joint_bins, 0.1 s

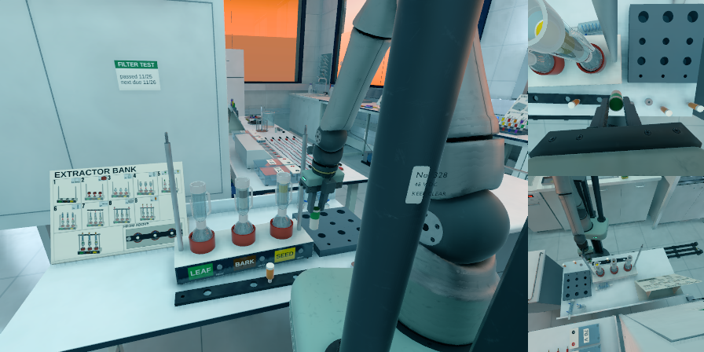R joints -20 16 -2 138 4 16 -6, 397 115 207, 17 6 -98, 35 -94 0, 26. Torso joints 568. Base. Camera -281 272 569, 93 0 -36, 0 -100 1

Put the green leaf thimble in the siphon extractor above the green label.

118 121 129 122 123 141 136 0 128 128 128 128
